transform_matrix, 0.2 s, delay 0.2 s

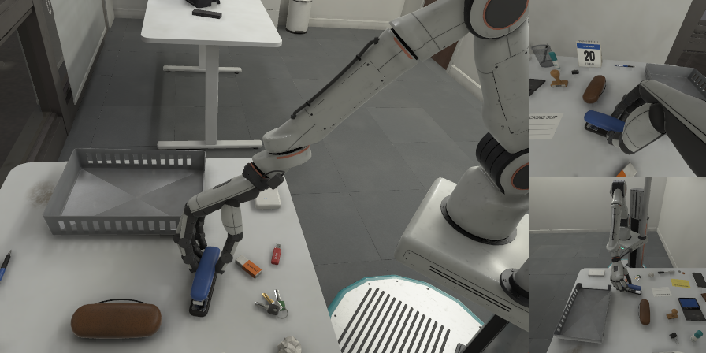R 484 482 802, -26 42 -87, 87 50 -1, 29, tips 22 39 176, 30 90 178, 5 90 177, -18 87 172, -39 87 155. Camera 144 863 1451, 40 -67 -63, -81 -58 10
matrix: -0.431 0.865 -0.255 0.484 0.755 0.501 0.423 0.482 0.494 -0.010 -0.869 0.802; gripper: 0.029; thumb: 0.022 0.039 0.176; index: 0.030 0.090 0.178; middle: 0.005 0.090 0.177; ring: -0.018 0.087 0.172; little: -0.039 0.087 0.155

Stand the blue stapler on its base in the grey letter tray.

matrix: -0.417 0.878 -0.234 0.491 0.763 0.478 0.434 0.480 0.493 0.002 -0.870 0.863; gripper: 0.015; thumb: 0.024 0.067 0.167; index: 0.029 0.072 0.173; middle: 0.006 0.083 0.174; ring: -0.018 0.085 0.172; little: -0.039 0.088 0.155
